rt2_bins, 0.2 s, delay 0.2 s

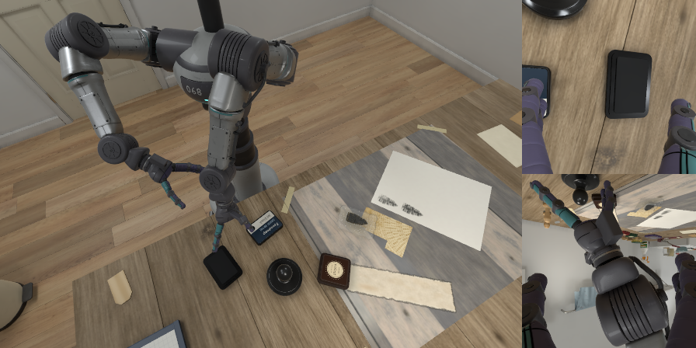R 364 83 209, 4 89 -45, -99 -1 -10, 83, tips 0 -50 96, 8 50 97, -8 50 97. L 415 183 99, 43 21 -88, 80 -54 26, 83, tips 0 50 96, 8 -49 97, -8 -49 97. Camera 573 353 685, -50 -23 -84, -32 95 -7

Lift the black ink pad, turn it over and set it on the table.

1 128 128 128 128 128 128 0 128 128 128 128 128 128 128 128 128 128 128 128 128 128 128 0 128 128 128 128 128 128 128 128 128
